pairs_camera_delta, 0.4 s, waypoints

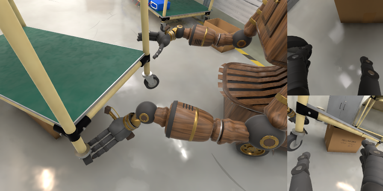R 22 -273 929, -81 47 -34, -56 -80 21, 126, tips 0 -75 145, 23 74 147, 0 74 147, -23 74 147. L -163 172 665, -75 49 44, 30 -35 89, 126, tips 0 76 145, 23 -66 149, 0 -74 147, -23 -74 147. Camera 743, 6 -69 -72

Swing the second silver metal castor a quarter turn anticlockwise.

R: position x=+0 y=+0 z=+0 | L: position x=+4 y=-1 z=+1 rotation rx=+0.1 ry=+0.5 rz=+0.0 thumb thumb_x=+0 thumb_y=+0 thumb_z=+0 index index_x=+0 index_y=-7 index_z=-2
